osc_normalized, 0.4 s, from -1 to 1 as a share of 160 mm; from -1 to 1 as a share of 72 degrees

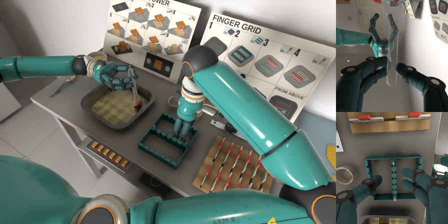R 400 -304 113, 0 1 -100, -97 24 0, 33, tips 0 -26 146, 12 24 147, -12 24 147. L 491 -97 167, -25 -95 20, 97 -25 3, 12, tips 0 15 144, 12 -13 145, -12 -14 146. Camera 68 -328 594, 61 15 -78, 29 -96 4

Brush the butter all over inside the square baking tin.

[0.000, 0.000, 0.000, 0.000, 0.000, 0.000, 0.48, 0.000, 0.000, 0.000, 0.000, 0.000, 0.000, 0.000, 0.000, 0.000, 0.166, -0.063, 0.004, 0.002, -0.001, -0.004, 1.00, 0.000, 0.000, 0.000, 0.000, 0.000, 0.000, 0.000, 0.000, 0.000]
